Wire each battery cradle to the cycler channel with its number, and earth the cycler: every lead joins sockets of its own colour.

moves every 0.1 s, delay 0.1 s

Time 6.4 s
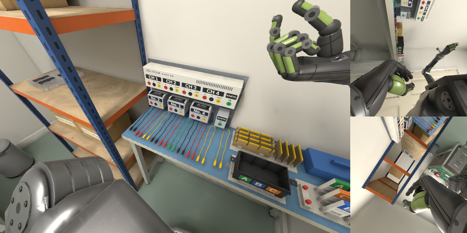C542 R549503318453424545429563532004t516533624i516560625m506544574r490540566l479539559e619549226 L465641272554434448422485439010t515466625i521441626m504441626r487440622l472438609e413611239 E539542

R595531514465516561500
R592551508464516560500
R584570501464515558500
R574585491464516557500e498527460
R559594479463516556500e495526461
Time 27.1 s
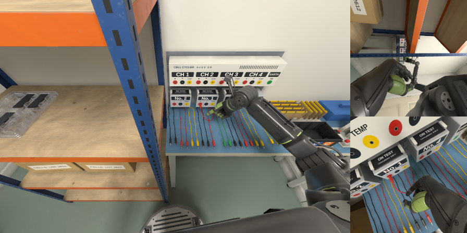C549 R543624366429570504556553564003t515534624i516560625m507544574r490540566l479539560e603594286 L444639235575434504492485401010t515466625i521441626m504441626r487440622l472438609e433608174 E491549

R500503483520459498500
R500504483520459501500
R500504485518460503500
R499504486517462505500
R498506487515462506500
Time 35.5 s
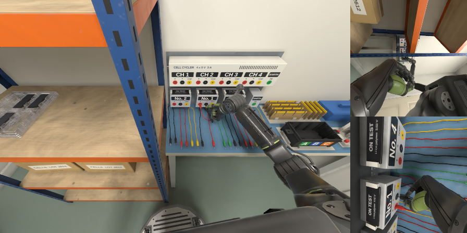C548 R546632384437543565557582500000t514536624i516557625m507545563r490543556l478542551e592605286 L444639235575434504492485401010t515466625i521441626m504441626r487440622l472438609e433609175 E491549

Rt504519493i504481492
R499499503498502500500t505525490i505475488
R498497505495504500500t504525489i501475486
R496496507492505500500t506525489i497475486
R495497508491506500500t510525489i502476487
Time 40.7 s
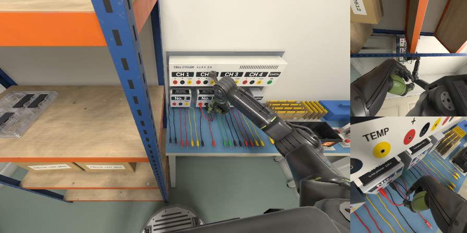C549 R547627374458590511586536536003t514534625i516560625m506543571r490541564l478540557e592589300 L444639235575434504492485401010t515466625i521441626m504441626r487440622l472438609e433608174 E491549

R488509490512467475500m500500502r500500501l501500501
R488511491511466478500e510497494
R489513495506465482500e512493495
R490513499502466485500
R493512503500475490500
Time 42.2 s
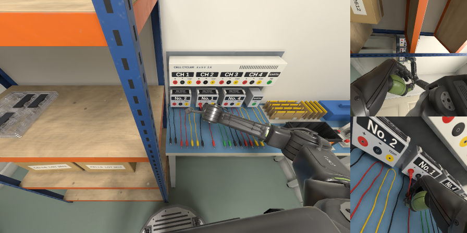C548 R540642375503599515521485597000t515538624i516555625m507542572r490541566l479540559e595589299 L444639235575434504492485401010t515466625i521441626m504441626r487440622l472438609e433608175 E491549

R502499514t501511496i502489496m500501499r500500497l500500497
R502499515t502517493i503484493m499501499
R502500516i502487494m499502499r500500497
R503501516t501513495i501489495m499503501r500500497l501501498
R504500515t501511496i501490496m499504503l501501498
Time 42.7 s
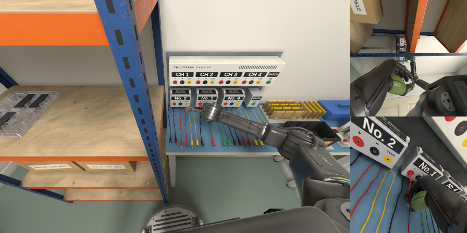C548 R540643380503599517522483596000t515542622i517551624m507538563r490540563l479540556e593590301 L444639236575434504492485401010t515466625i521441626m504441626r487440622l472438609e433609176 E491549

R506498514i502491496m499504504r500500497l501501498
R505495513t500495502i499505502m499506514r500500505l500499505
R503493512t500494502m499507518
R500492512t500495502m499509518
R498493514t500499500m498510518
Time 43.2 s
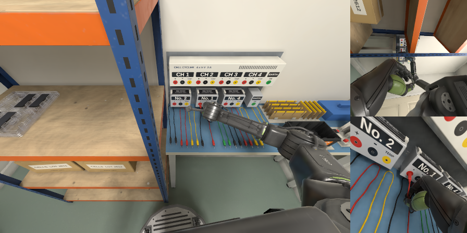C548 R541642381503598517521482596000t515538624i516554625m507537562r490540564l479539558e594589301 L444639237575434504492485401010t515466625i521441626m504441626r487440622l472438609e433609176 E491549

R498498514t500501500m498510516
R498500515m498511515e495494507
R500502516m498512515
R503502515m498513514
R503501507m498514514
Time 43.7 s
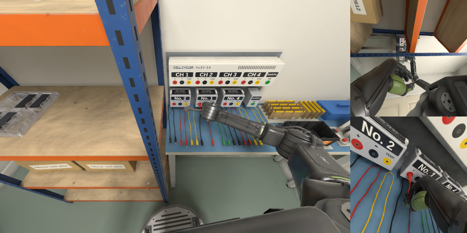C548 R539642382503598519523481596000t515537625i516556626m507537568r490540566l479539560e592590303 L444639237575434504492485401010t515466625i521441626m504441626r487440622l472438609e433609178 E491549

R503499499
R505493492
R509487486m499511509
R516480483m499510507
R521476482m500507504
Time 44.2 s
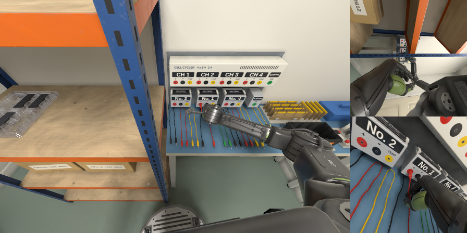C548 R540642375503598517522483596000t515537625i516556626m506547578r490540566l479539560e597589298 L444639236575434504492485401010t515466625i521441626m504441626r487440622l472438609e433609175 E491549

R519482484m500496496
R514489489m500493494
R507494495m501493494
R502498499
hold
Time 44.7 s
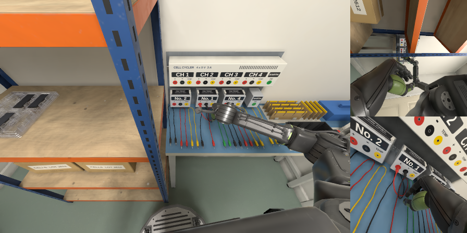C548 R549633367503599515521484597000t515537625i516556626m505548578r490540566l479539560e606583292 L444639235575434504492485401010t515466625i521441626m504441626r487440622l472438609e433609175 E491549

Rm500497497
Rt500496500i499504500
R499498496500495502500
R499497492499489504500
R498497487494479508500i500502500e522480485
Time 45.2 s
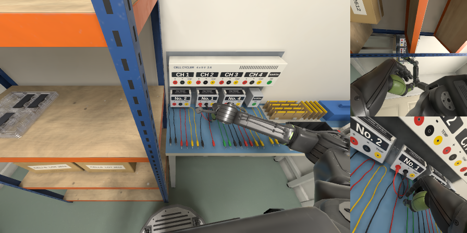C549 R549633367503599515520485597001t515535625i516558626m506544575r490540566l479539560e607583291 L444639235575434504492485401010t515466625i521441626m504441626r487440622l472438609e433609174 E491549

R496496485489471511500e523474485
R493495485485469511500e516476492
R490495486482471510500e504488501
R485495487480470508500e493499511
R481496486478466506500e482505521
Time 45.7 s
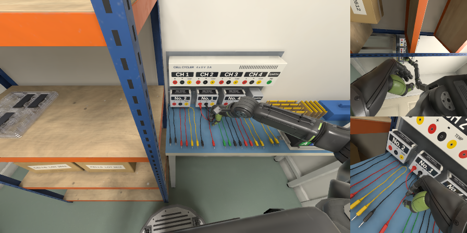C548 R546631359483598491473505596004t515533625i516560625m506544574r490540566l479539560e615573287 L444639235575434504492485401010t515466625i521441626m504441626r487440622l472438609e433608175 E491549

R477498483481463507500
R475500482486461511500
R476505482489461514500
R478508484491462517500
R482513488490464516500
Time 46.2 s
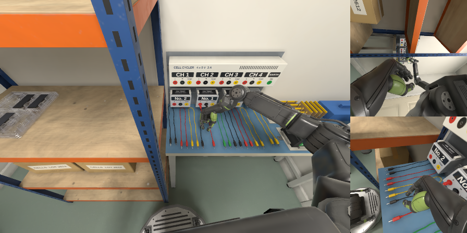C549 R535631348489587452418519554004t515533625i516560625m506544574r490540566l479539560e603579298 L444639235575434504492485401010t515466625i521441626m504441626r487440622l472438609e433609174 E491549

R485518492488465511500
R488519495490472506500e446506528
R493519497495485502500e466502516
R499515498498494500500
hold
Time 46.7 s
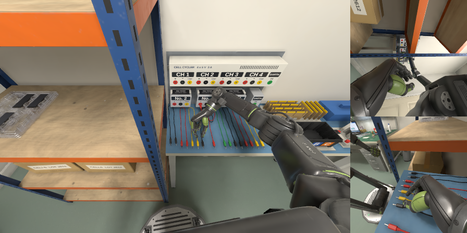C549 R528640343503576436400506503004t515533625i516560625m506544574r490540566l479539560e579585310 L444639235575434504492485401010t515466625i521441626m504441626r487440622l472438609e433608174 E491549

hold
hold
R500500500
R498501497
R495504491
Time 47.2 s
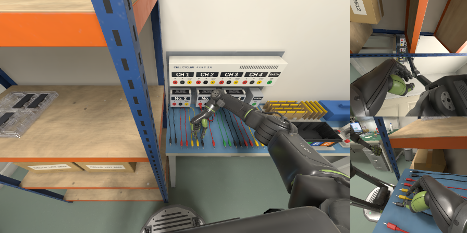C549 R528642343504576435400507501004t515533625i516560625m506544574r490540566l479539560e577585311 L444639235575434504492485401010t515466625i521441626m504441626r487440622l472438609e433608174 E491549

R495507489
R498510493
R499511498
R500509500500499500500
R500506500
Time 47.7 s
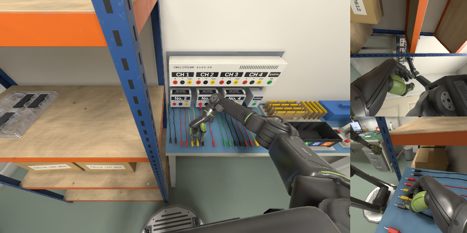C549 R527646340504576435400507501004t515534624i516560625m506544574r490540566l479539560e578588309 L444639235575434504492485401010t515466625i521441626m504441626r487440622l472438609e433608174 E491549

R500504500
hold
Ri499503501
Ri498504501
R501503500
R501502500i498505501
R501501500t500506500i500498501
Ri500497501
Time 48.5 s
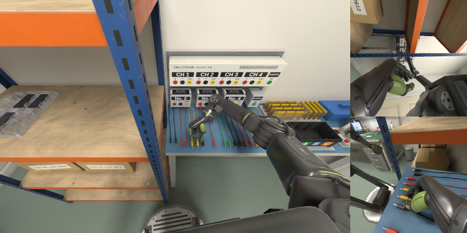C548 R526647340505576435400506500003t515533625i516558625m506544574r490540566l479539560e577588310 L444639235575434504492485401010t515466625i521441626m504441626r487440622l472438609e433609175 E491549

Rt500502499i500499500
Rt501508497i501494497m500500499r500500499l500500499
Rt502516494i502487494m500500497r500500497l500500497
Rt502521492i503481492
Rt502519493m500500497r500500497l501500497
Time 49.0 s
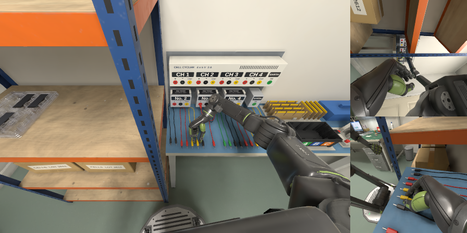C549 R526647340505576435400506500000t515536624i516557625m506544573r490540565l479539559e577588309 L444639235575434504492485401010t515466625i521441626m504441626r487440622l472438609e433608174 E491549

Rt502519493m500500497r500500497l501501498
Rm500500497l501501498
Rm500500497r500500497l500500498
hold
R502497501501501499500m500500497r500501497l500500498
R503488501
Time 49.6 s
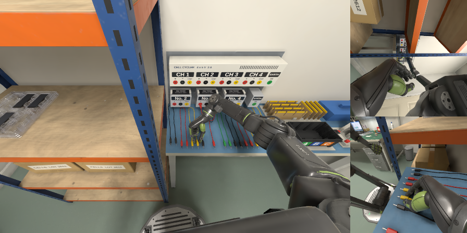C549 R526647340505576435400506500000t515536624i516556625m506544568r490540560l479540554e577588309 L444639235575434504492485401010t515466625i521441626m504441626r487440622l472438609e433608174 E491549

R505482502500510499500t502516495i503485494m500500497r500501498l500501498
R507481504500524499500t502510497i502490497m500500497r499501498l500501498
R510483504499535498500t501509497i501491497
R512484505499540497500m500501498l500501499e553490468
R513486506498542495500r500501499e549485468
